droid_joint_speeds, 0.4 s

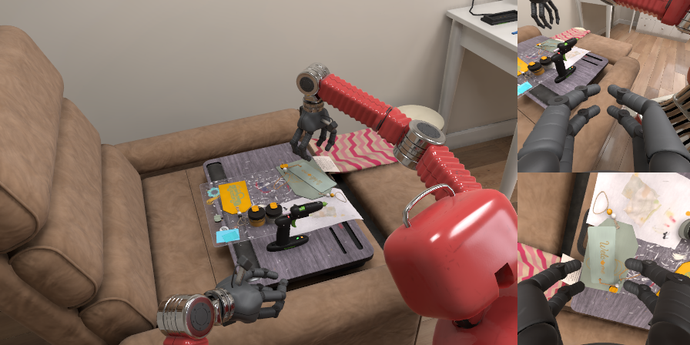R joints 132 51 -75 48 80 -110 -71, 709 -550 179, -1 1 -100, 39 92 1, 59, tips 18 -38 138, 18 37 138, -18 37 138, -18 -37 138. L joints 95 26 -36 106 108 -84 58, 559 -15 229, -23 -84 -50, -96 26 0, 9, tips 18 13 146, 18 -13 147, -18 -13 147, -18 13 147. Torso joints 5. Camera 237 512 990, 43 -67 -60, -87 -49 -7

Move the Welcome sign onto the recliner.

[0.01, -0.12, -0.02, -0.25, -0.06, 0.05, -0.12, 0.53, 0.000, 0.000, 0.000, 0.000, 0.000, 0.000, 0.000, 0.000, 0.000, 0.000, 0.000, 0.000, 0.00, 0.00, 0.00, 0.00, 0.00, 0.00, 0.00, 0.93, 0.000, 0.000, 0.000, 0.000, 0.000, 0.000, 0.000, 0.000, 0.000, 0.000, 0.000, 0.000, 0.000]
